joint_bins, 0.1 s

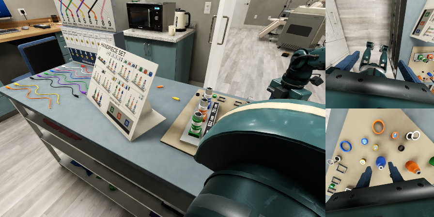R joints 48 133 -86 91 -60 62 -109, 78 -684 85, 1 0 -100, -88 48 -1, 48. L joints 150 10 -109 80 -32 97 -117, 352 7 401, 0 0 -100, 0 -100 0, 110. Torso joints 374. Base. Head -47 38. Camera 88 -63 455, 54 -58 -62, -73 -68 0

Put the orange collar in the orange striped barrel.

134 122 120 109 131 131 114 111 128 128 128 128 128 128 128 255 128 128 128 128 128 128
